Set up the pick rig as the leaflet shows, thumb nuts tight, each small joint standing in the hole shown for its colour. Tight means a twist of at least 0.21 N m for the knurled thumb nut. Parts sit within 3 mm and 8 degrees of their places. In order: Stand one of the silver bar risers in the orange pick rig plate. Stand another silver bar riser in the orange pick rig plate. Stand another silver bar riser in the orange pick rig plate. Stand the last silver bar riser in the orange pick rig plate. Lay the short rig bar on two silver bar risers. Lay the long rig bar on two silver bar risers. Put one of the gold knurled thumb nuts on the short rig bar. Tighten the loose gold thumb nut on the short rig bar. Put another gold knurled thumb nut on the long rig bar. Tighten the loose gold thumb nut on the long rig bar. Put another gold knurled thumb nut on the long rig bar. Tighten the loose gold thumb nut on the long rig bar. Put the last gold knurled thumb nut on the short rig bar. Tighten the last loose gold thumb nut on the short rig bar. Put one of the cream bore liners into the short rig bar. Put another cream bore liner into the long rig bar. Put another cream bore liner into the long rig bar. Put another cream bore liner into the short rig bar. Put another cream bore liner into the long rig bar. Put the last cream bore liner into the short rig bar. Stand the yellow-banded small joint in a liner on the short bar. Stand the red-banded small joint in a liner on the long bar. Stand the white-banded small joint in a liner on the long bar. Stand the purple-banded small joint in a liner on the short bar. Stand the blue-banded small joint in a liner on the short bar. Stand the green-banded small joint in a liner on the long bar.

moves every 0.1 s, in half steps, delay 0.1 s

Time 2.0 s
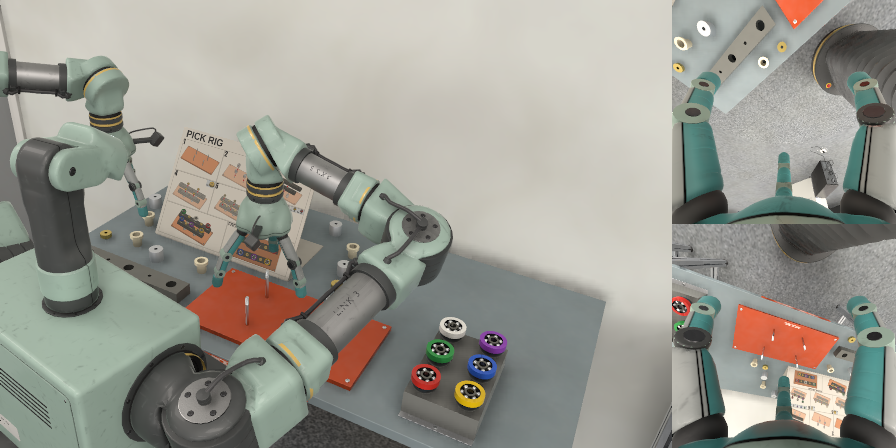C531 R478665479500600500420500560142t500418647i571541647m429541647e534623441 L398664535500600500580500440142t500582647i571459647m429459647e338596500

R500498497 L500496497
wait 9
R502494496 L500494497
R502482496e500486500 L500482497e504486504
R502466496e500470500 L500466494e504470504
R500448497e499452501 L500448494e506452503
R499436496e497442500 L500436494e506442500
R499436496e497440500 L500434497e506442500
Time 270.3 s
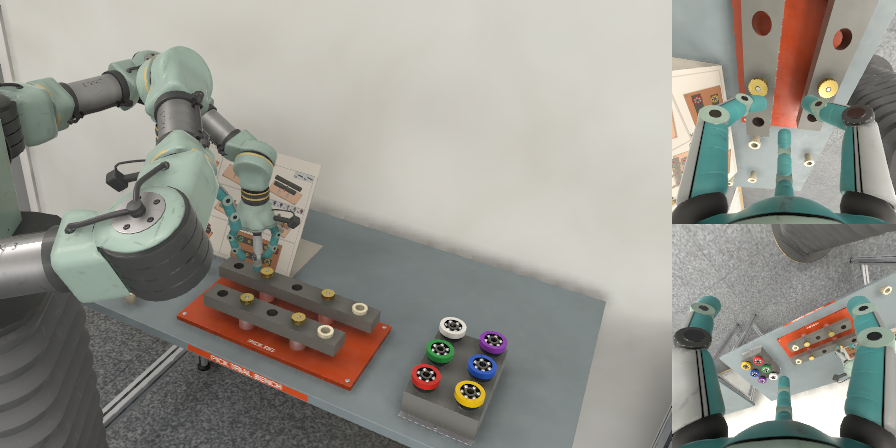C531 R451632453500600500493500600142t500418647i571541647m429541647e459590387 L467706550500600500521500402046t500532646i527485646m473485646e409616576

hold
hold
hold
hold
hold
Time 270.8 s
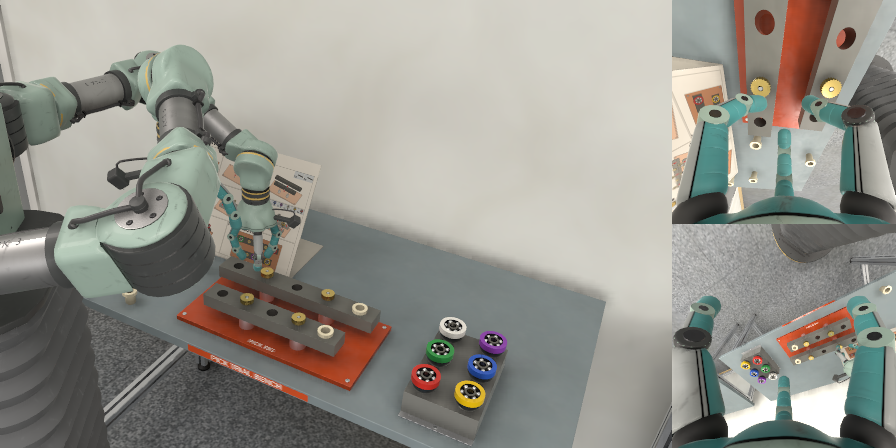C531 R451632454500600500493500600142t500418647i571541647m429541647e459590386 L467707550500600500520500402046t500532646i527485646m473485646e409615577

hold
hold
hold
L484498509500490500500
L468500524500478500500
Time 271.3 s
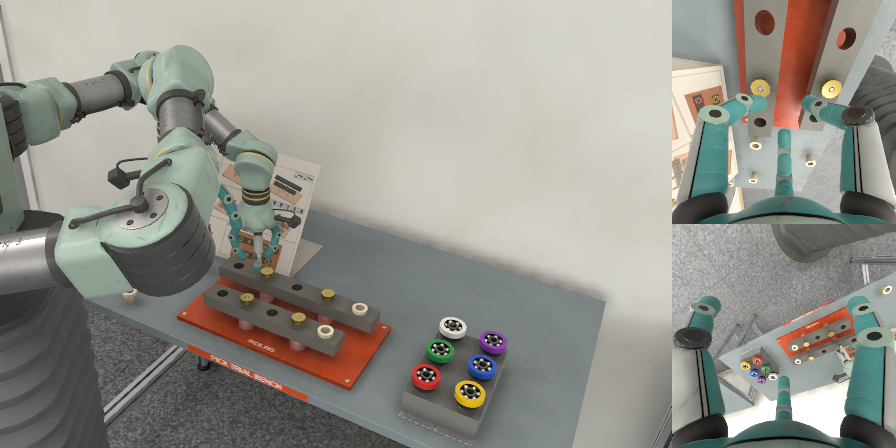C531 R451632454500600500493500600142t500418647i571541647m429541647e459590387 L467707551500600500521500402046t500532646i527485646m473485646e409616577

L444504545500462500500
L429508559500452500500
L417512572500444500500
L411514578500440500500
L408516580500438500500
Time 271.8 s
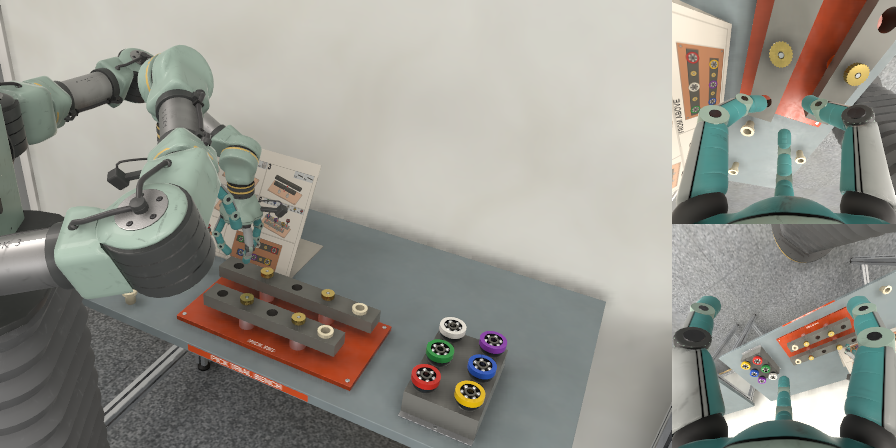C531 R451632454500600500493500600142t500418647i571541647m429541647e459590387 L454709562500600500550500413046t500532646i527485646m473485646e393617584

L410516579500440500500
L410518579501442501500
L413524576501446501500
L423536570501454501500
L439550558501462499500
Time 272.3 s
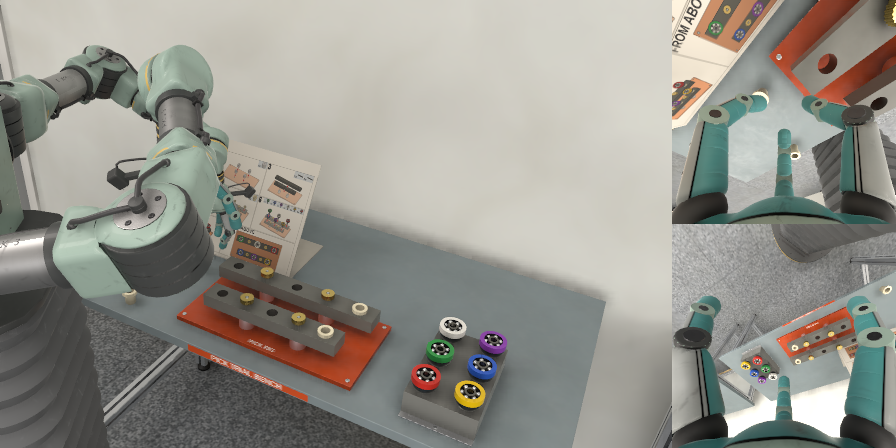C531 R451632454500600500493500600142t500418647i571541647m429541647e459590386 L435714580500600500582500443046t500532646i527485646m473485646e374618589

L461554535501476499500
L482550513
L494532500500498500500
hold
hold
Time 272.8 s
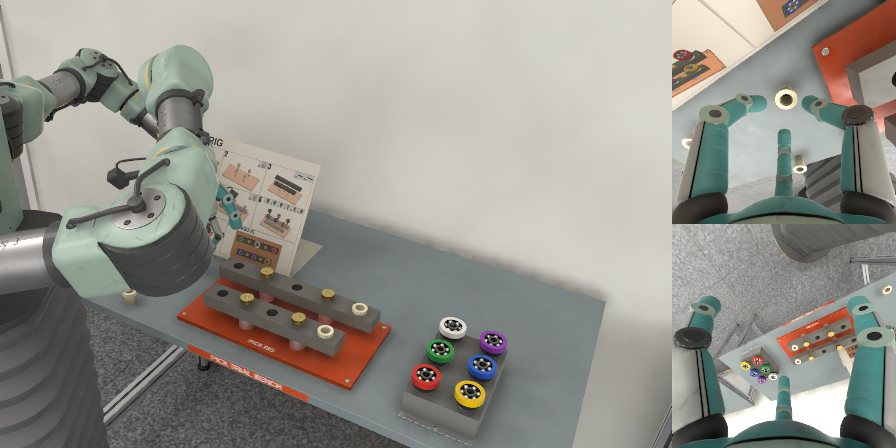C531 R451632454500600500493500600142t500418647i571541647m429541647e459591386 L429724586500600500589500455046t500532646i527485646m473485646e374621589

hold
L499496499
hold
hold
hold
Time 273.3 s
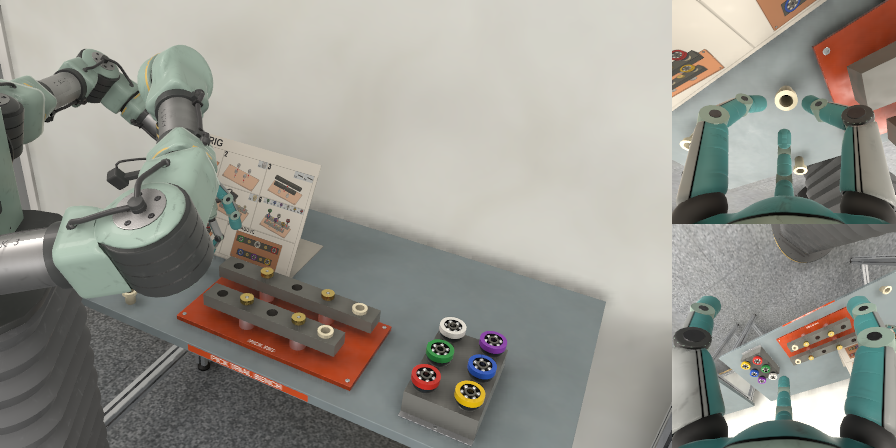C531 R451632454500600500493500600142t500418647i571541647m429541647e459590386 L429724586500600500589500455046t500532646i527485646m473485646e374621589

L499510496
L499524493
L499538493
L499542493t500496500i497501500m503501500
L499538496t500488500i490505500m510505500
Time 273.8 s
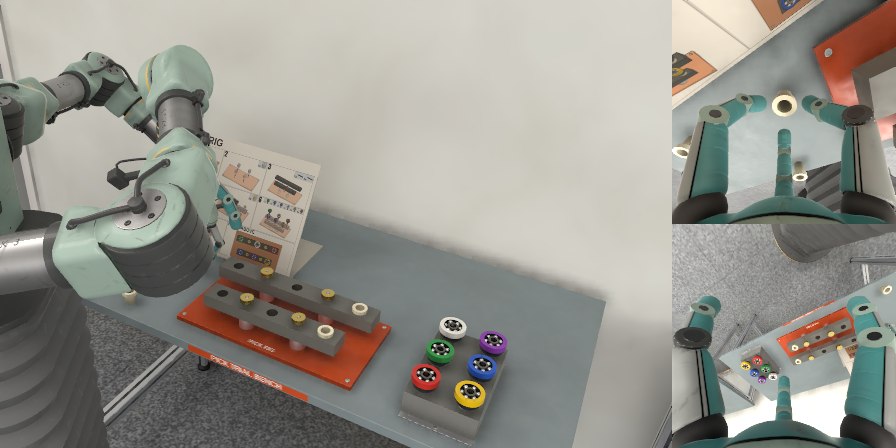C531 R451632454500600500493500600142t500418647i571541647m429541647e459590386 L429730585500600500589500455045t500531646i527485646m473485646e377623588

L499532496e529512493
L497518497t500498500i498501500m502501500
Lt500496498i494504497m506504497
Lt500492496i489507494m511507494
hold
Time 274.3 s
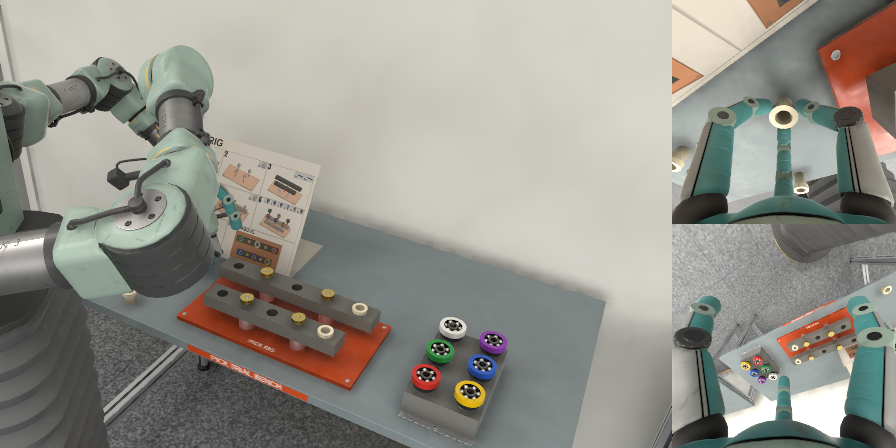C531 R451632454500600500493500600142t500418647i571541647m429541647e459591386 L429735585500600500589500455029t500522646i520489646m480489645e380624587

Li490505496m510505496
L499492499
L499474499
L502450496
L516424485500496500500
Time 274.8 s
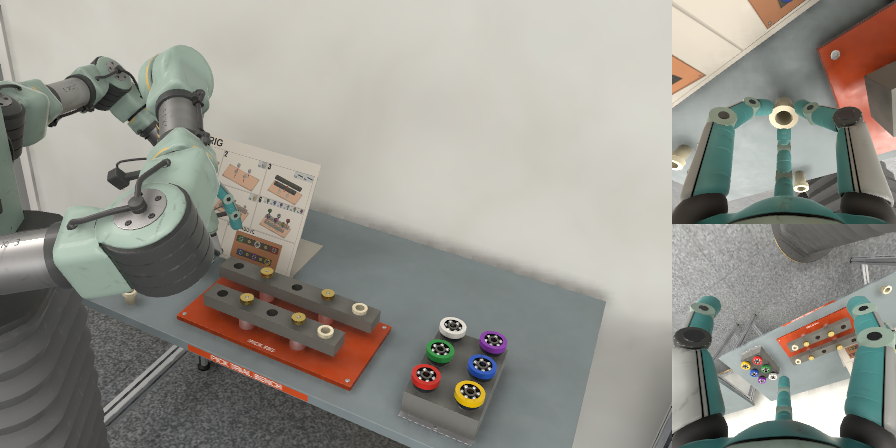C531 R451632454500600500493500600142t500418647i571541647m429541647e459590386 L429733585500600500589500455028t500522646i519489645m481489645e380624587

L535408473500492500500
L560404459500486500500
L576408450500484500500t500492497i489506496m510506496
L591420442501484501500t500491497i488507495m512507495
L601430439501484501500
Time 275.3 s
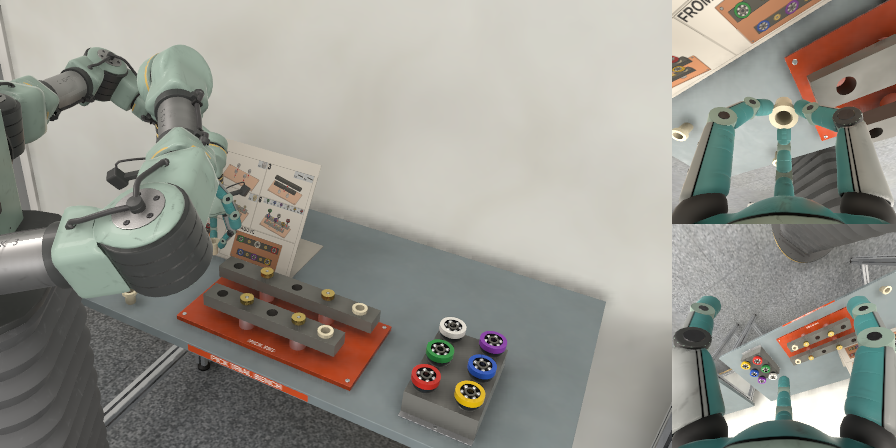C531 R451632454500600500493500600142t500418647i571541647m429541647e459590386 L442713577500600500593500463028t500522646i519489646m481489645e381619587

L607442436500484500500t500491496e605484470
L609450436500484500500
L609458436500484500500
L611462435500484500500
L611468432500484500500
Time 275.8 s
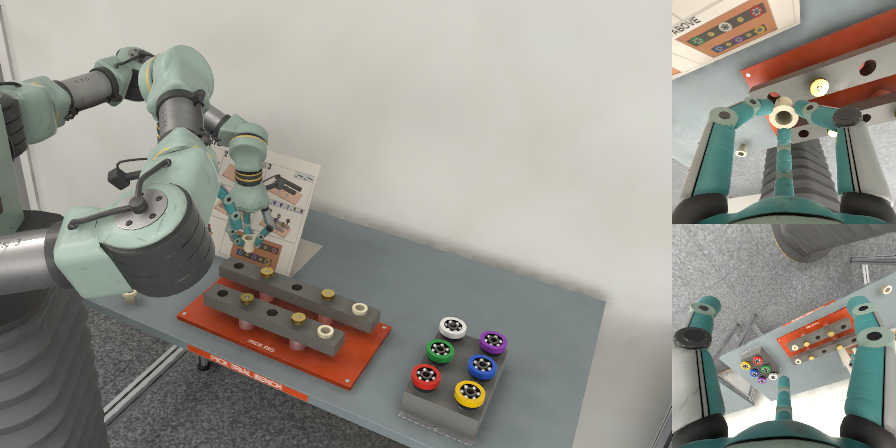C531 R451632454500600500493500600142t500418647i571541647m429541647e459590386 L464704565500600500596500473028t500521646i519489646m481489646e399616582

L613474431500482500500
L607486433501478499500
L597502437501474499500
L569522454501478499500
L538536474500484497500
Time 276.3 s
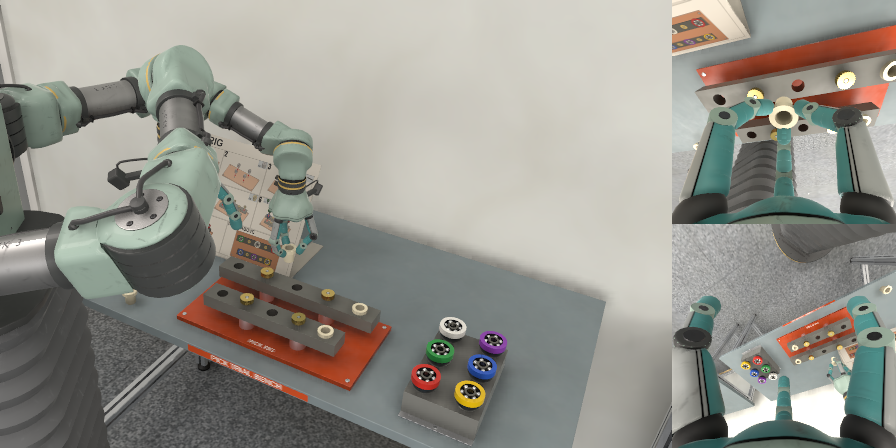C531 R451632454500600500493500600142t500418647i571541647m429541647e459590387 L489702551499600500600501490028t500521646i519489646m481489646e424618565

L512528489
L500514497
hold
L497498497500500500500i487506494
L497496497
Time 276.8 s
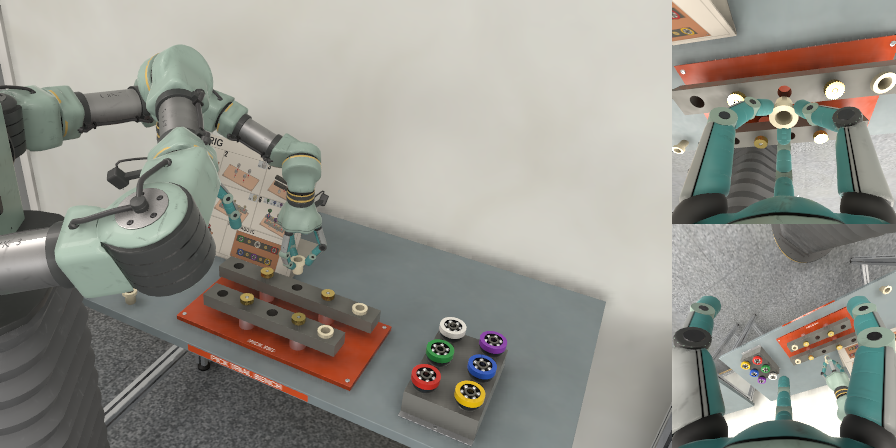C531 R451632454500600500493500600142t500418647i571541647m429541647e459590387 L491706550501600500600500494028t500521646i519489646m481489646e426620563

hold
hold
hold
hold
hold
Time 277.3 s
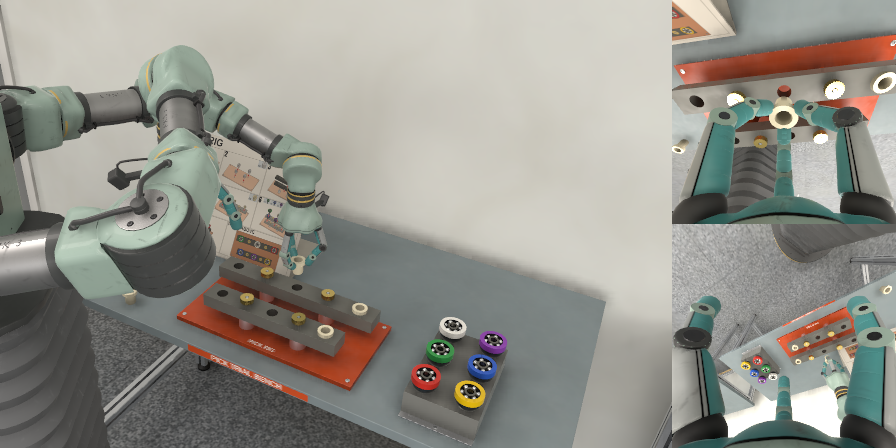C531 R451632454500600500493500600142t500418647i571541647m429541647e459590387 L491706550500600500600500494028t500521646i519489646m481489646e426620563

hold
L497508497
L499520496
L497534494
L499538496
L497536497
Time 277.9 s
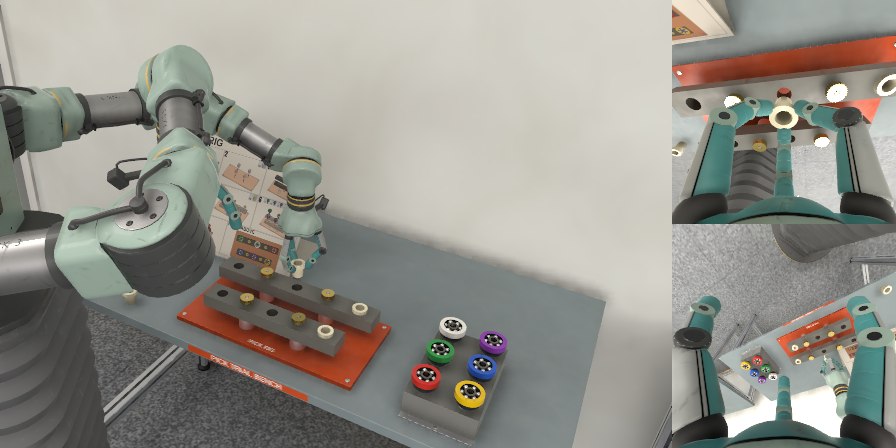C531 R451632454500600500493500600142t500418647i571541647m429541647e459590387 L491710549500600500600500494028t500521646i519489646m480489646e427624562

L496530498
L496522498
L497518497
L497514497
L496514496
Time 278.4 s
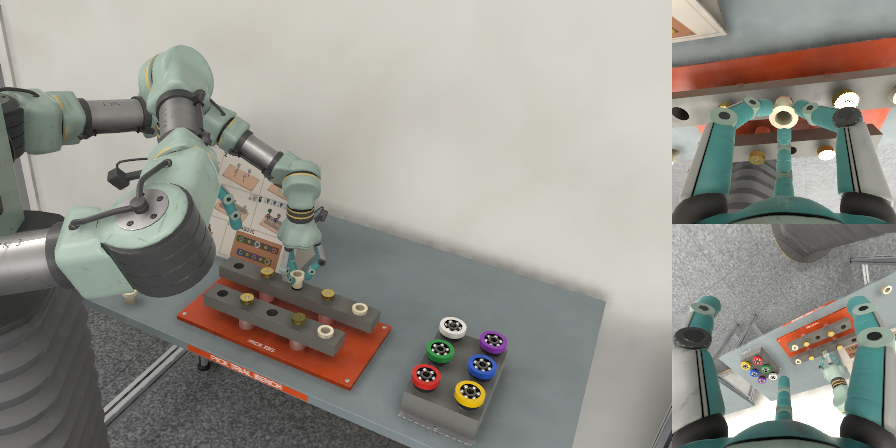C531 R451632454500600500493500600142t500418647i571541647m429541647e459590387 L491717550500600500600500494028t500521646i519489646m480489646e427627561

L497508497
hold
hold
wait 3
L496496498
hold
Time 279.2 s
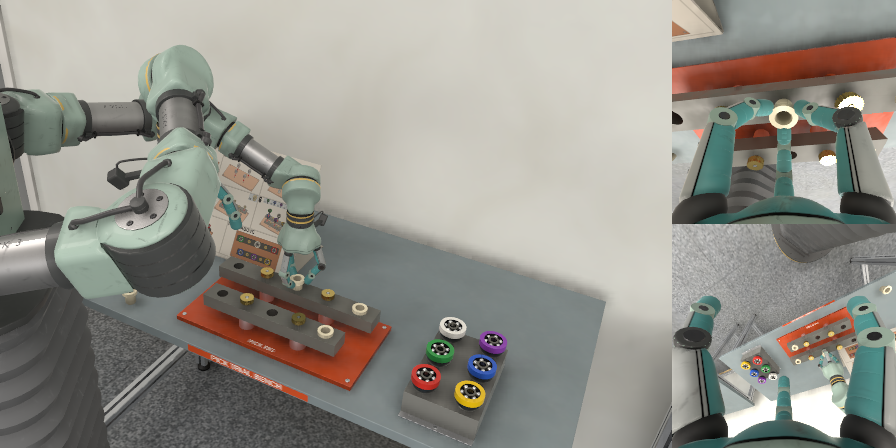C531 R451632454500600500493500600142t500418647i571541647m429541647e459590387 L491719549500600500600500494028t500521646i519489646m480489646e427628560

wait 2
L496504498
L496510498
L496514498
L497510497t500494498i491505496m510505496
L497506497t500498499i497502499m503502499
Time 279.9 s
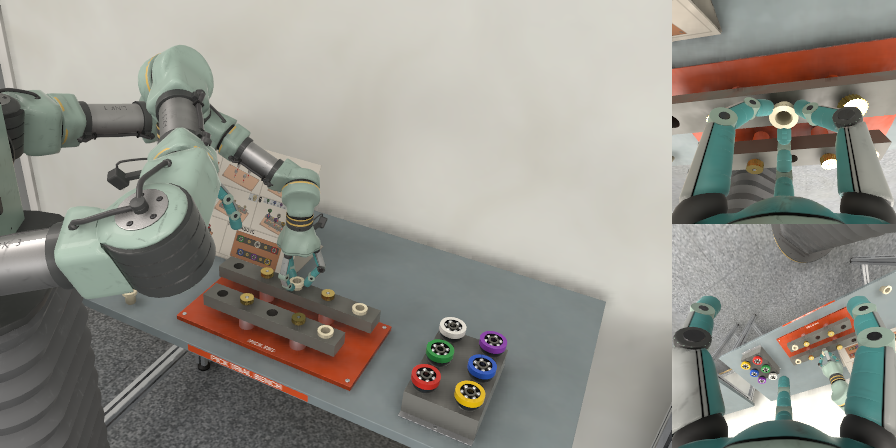C531 R451632454500600500493500600142t500418647i571541647m429541647e459590387 L491721549500600500600500494028t500521646i519489646m480489646e428630560

Lt500501500i501500500m499500500
Lt500502500i502499500m498499500
L496492498t500503500i503498500m497498500
L496474498t500503500i503498500m497498500
L491452502500496500500t500503500i503498500
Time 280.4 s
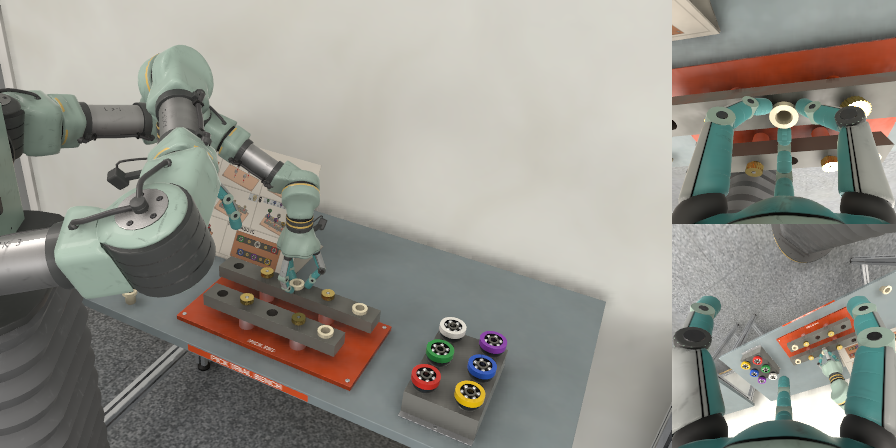C531 R451632454500600500493500600142t500418647i571541647m429541647e459590387 L490721549500600500600500494035t500525646i522487646m477487646e428630560

L467438517500474500500t500505500i504497500m496497500
L435438535500450500500t500505500i504498500
L404454555500432500500
L388474564500430500500
L380496568500434500500
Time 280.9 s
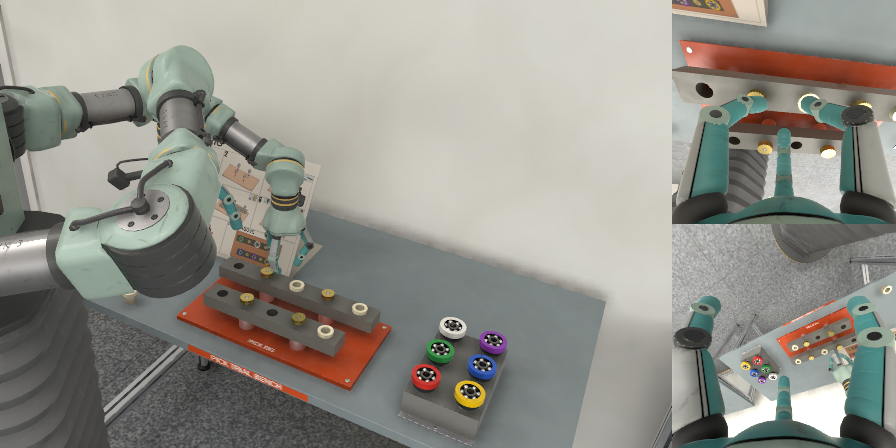C531 R451632454500600500493500600142t500418647i571541647m429541647e459590387 L477711558501600500596499527045t500531646i526485646m474485646e414622573

L379510566500440503500
L381520565500446503500m499500501
L381524565500452503500
L381528565500458500500
L381530565500462500500
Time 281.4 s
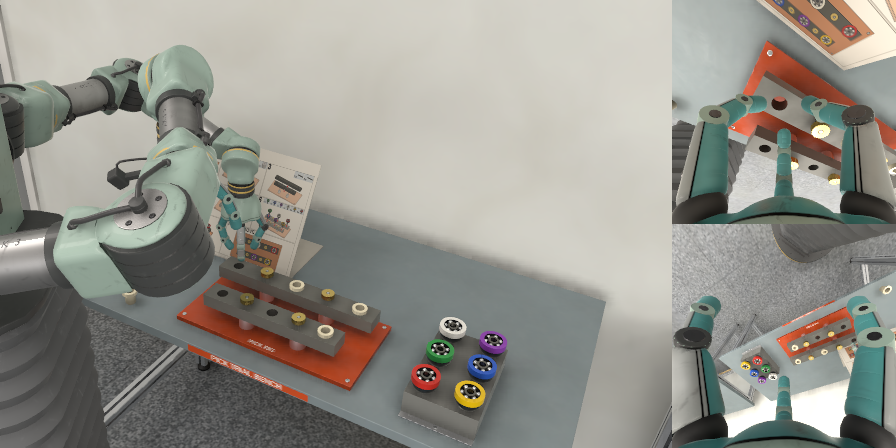C531 R451632454500600500493500600142t500418647i571541647m429541647e459590386 L454714571499600500580500561046t500531646i527485646m472484647e395622583

L379530563500466500500
L379528563500470500500
L379524563500476500500
L381522565500480500500
L381514565
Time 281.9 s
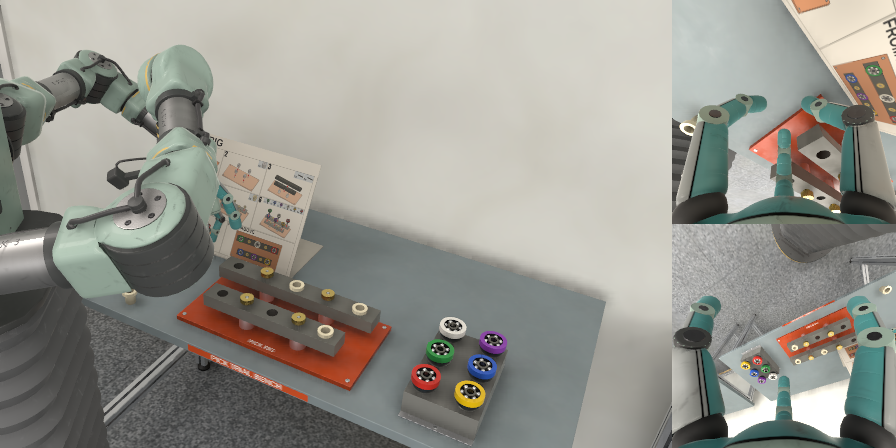C531 R451632454500600500493500600142t500418647i571541647m429541647e459590386 L426722587500600500562500578046t500531646i527485646m472484647e369620589

L378506565500496500500
L378492565500508500500
Re500498503 L378480565500520500500e408472494
L381466562500536500500
L384460559500550500500
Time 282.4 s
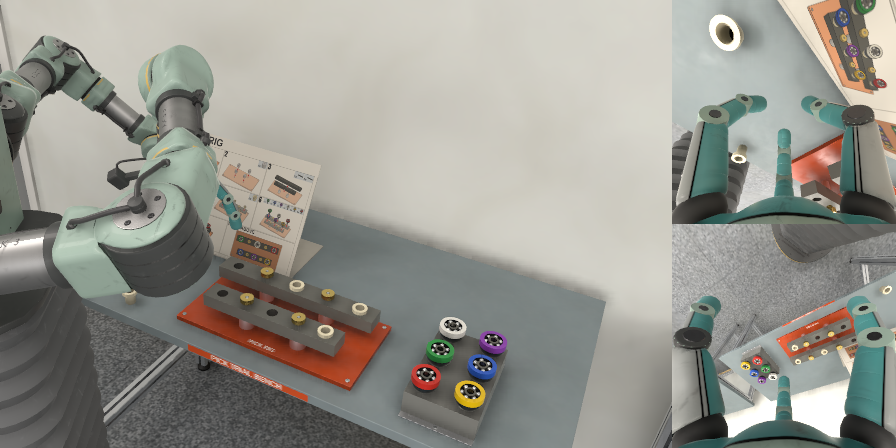C531 R451632454500600500493500600142t500418647i571541647m429541647e459590386 L400720601500600500568500573046t500531646i527485646m472485647e348614589

L391476558500556500500
L401500554501556501500
L433528539501540501500
L465542521
L491534505
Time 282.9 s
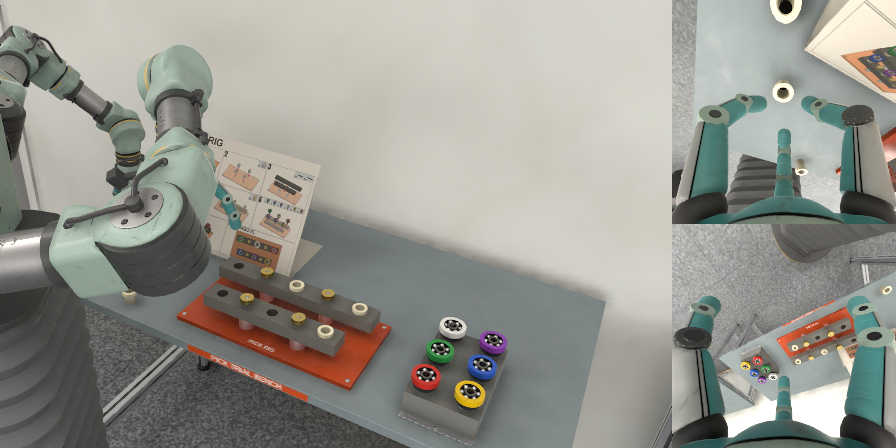C531 R451632454500600500493500600142t500418647i571541647m429541647e459590386 L381722611499600500588500547046t500531646i527485646m472485647e339611587

hold
hold
hold
hold
hold
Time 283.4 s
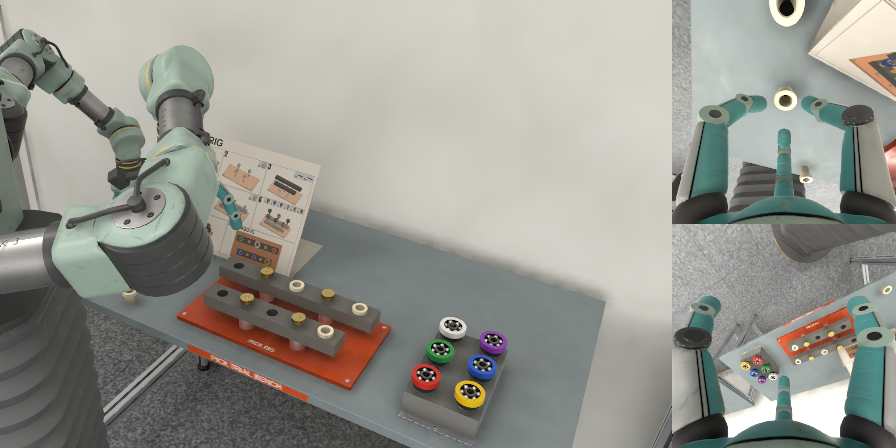C531 R451632454500600500493500600142t500418647i571541647m429541647e459590386 L381724611499600500589501546046t500531646i527485646m472485647e341612587

hold
hold
hold
hold
L502498496
hold
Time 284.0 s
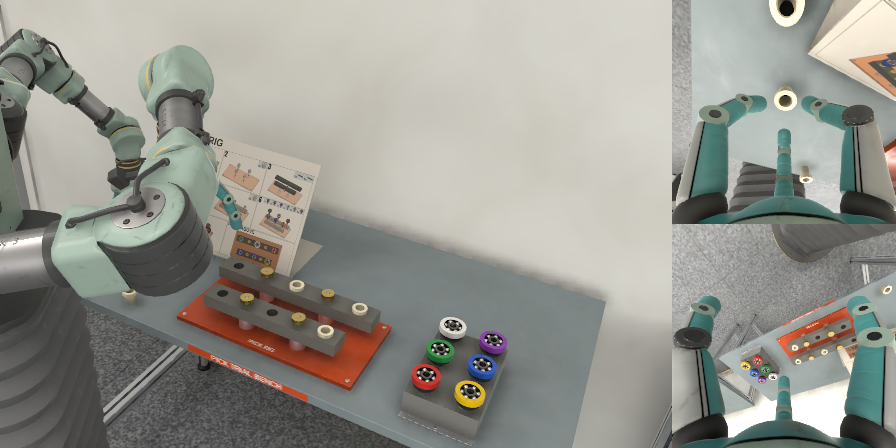C531 R451632454500600500493500600142t500418647i571541647m429541647e459590386 L381724612499600500589501546046t500531646i527485646m472485647e341612587

hold
hold
L499510496
L499526496500500497500
L500540494
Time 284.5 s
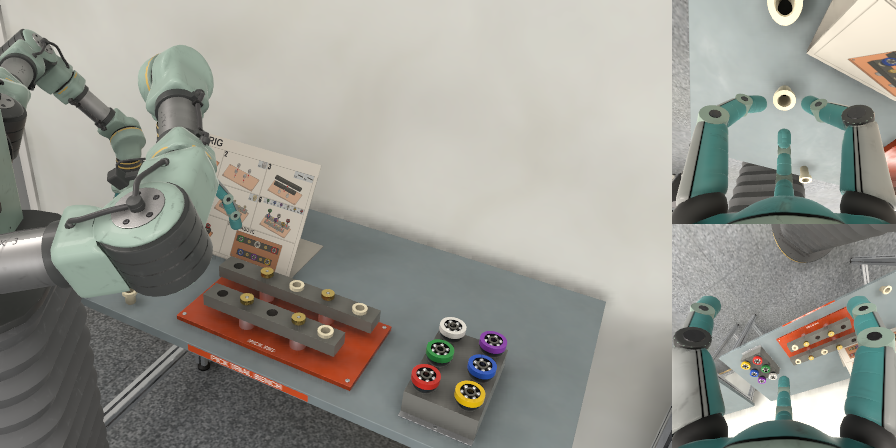C531 R451632454500600500493500600142t500418647i571541647m429541647e459590386 L382725611499600500589501546046t500531646i527485646m472485647e343613588

L500542497t500497501i497501501m505502500
L500538497t500489501i491505501m511506500
L499530499i490505500
L497518497t500496499i495503498m506503498
Lt500493497i490506496m510506496
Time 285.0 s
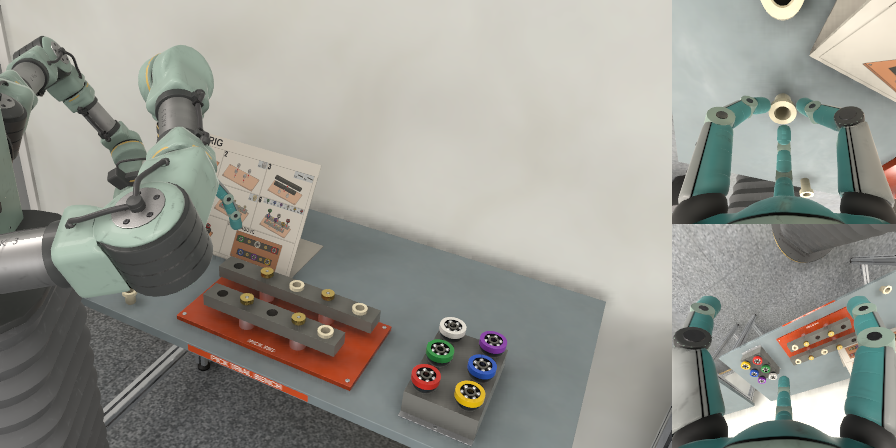C531 R451632454500600500493500600142t500418647i571541647m429541647e459590386 L382734611500600500589500546031t500523647i521488647m480488647e349616589

L497500497t500489495i486509493m515509492
Li486508494
hold
L499494499
L499476496
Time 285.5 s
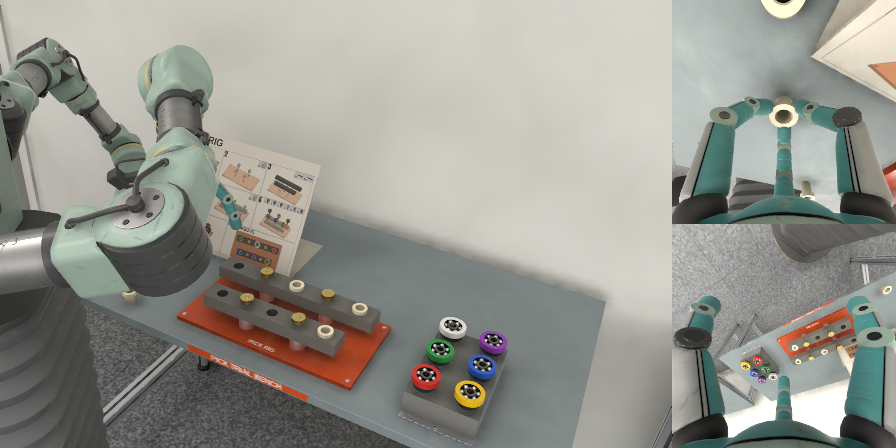C531 R451632454500600500493500600142t500418647i571541647m429541647e459590386 L382735611500600500589500546028t500522646i520489646m481490646e350616589

Re500500503 L503452492e476478497
L524432473
L549424450
L576430429
L589440417
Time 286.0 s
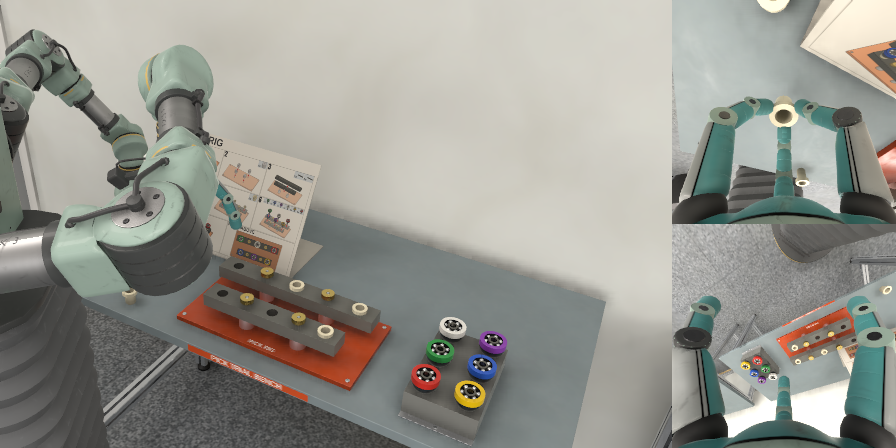C531 R451632454500600500493500600142t500418647i571541647m429541647e459590386 L386726608501600500589499546028t500522646i520489646m481490646e345612588

L599452410500498500500
L602458407
L601460409
L600462407
L598464406
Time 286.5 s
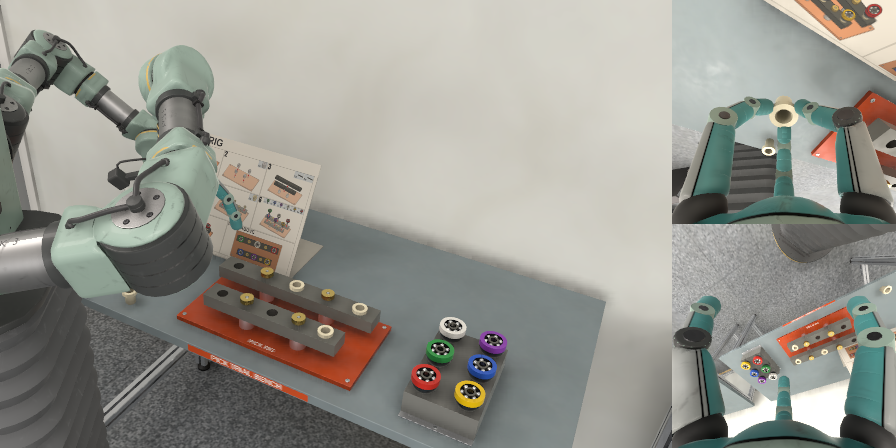C531 R451632454500600500493500600142t500418647i571541647m429541647e459590386 L409714588500600501588499547028t500522646i520489646m481490646e353614589

L600468404500498500500
L600468404
L603470405
L603470405497498500500e613524487
L603472405e617522480
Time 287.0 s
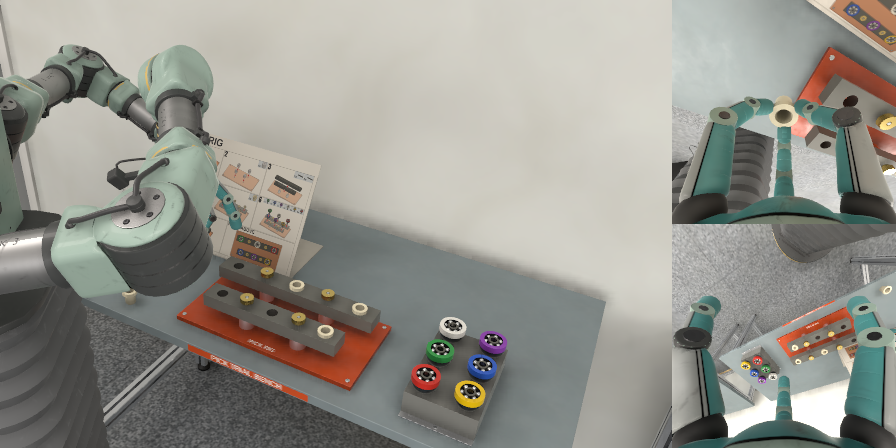C531 R451632454500600500493500600142t500418647i571541647m429541647e459590386 L431708568500600501588499548028t500522646i520489646m481490646e373621589

L601470406500498500500
L598472406
L600472404501498499500
L600474404500496500500
L601474403499494499500
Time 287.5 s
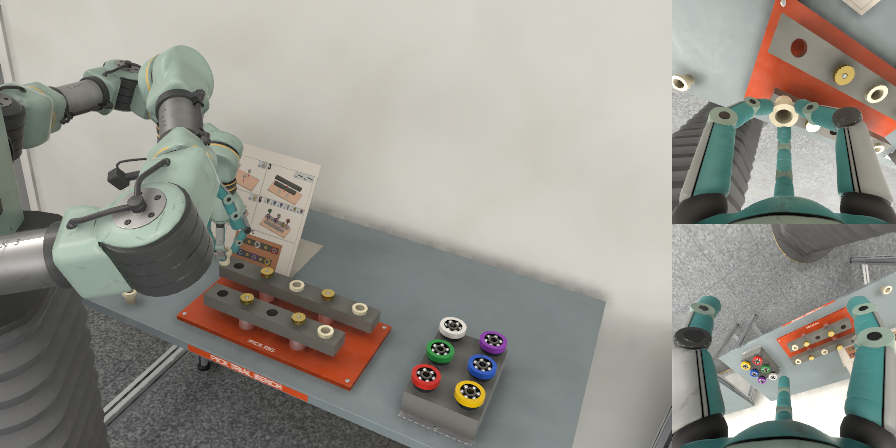C531 R451632454500600500493500600142t500418647i571541647m429541647e459590386 L451703550500600500587500549028t500522646i520489646m481490646e393624584

L600478404500494500500
L597488407500488500500
L588504415501482499500
L563524438500482497500
L537538464500486497500
